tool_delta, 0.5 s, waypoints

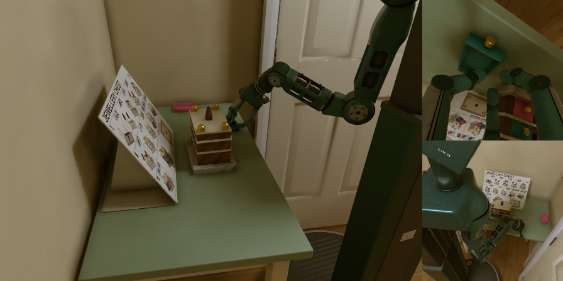R 79 485 1005, -55 83 -8, 14 0 -99, 24, tips 0 -21 152, 17 10 152, -18 10 152. Base. Camera 1331, 0 49 87, 100 1 0

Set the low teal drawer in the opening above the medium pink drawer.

R516501522500500500499t500501500i499499500m501499500 B500500500
